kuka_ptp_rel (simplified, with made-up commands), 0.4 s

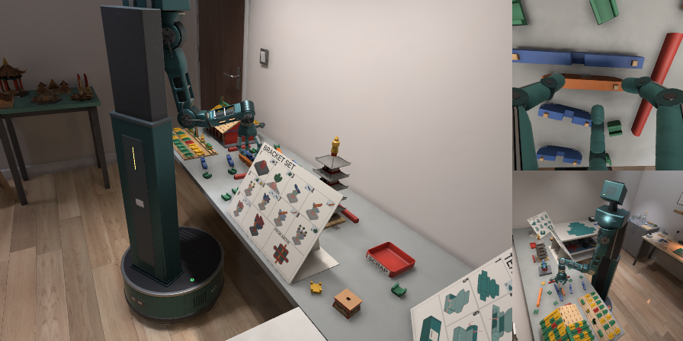R joints 64 4 105 41 -107 93, 281 -261 70, 2 -7 -100, -82 -57 2, 62, tips 0 -56 152, 38 22 153, -15 9 152. Torso joints 704. Base. Camera -997 -1025 729, 78 43 -45, 51 -86 5

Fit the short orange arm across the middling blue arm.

PTP_REL {A1 -0.08, A2 -0.67, A3 -3.94, A4 -0.85, A5 3.56, A6 -3.03}
GRIP(62.2)
